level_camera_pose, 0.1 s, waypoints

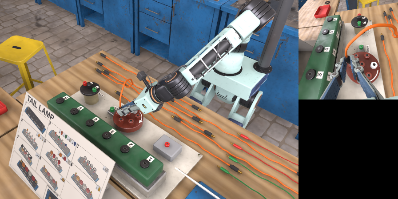R -77 770 769, -64 71 31, 43 0 90, 14. Base. Camera 905, 2 68 73, 100 -2 0
R481692442436571531543500590014 B500500500

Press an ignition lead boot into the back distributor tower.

R481693442436571531543500590000
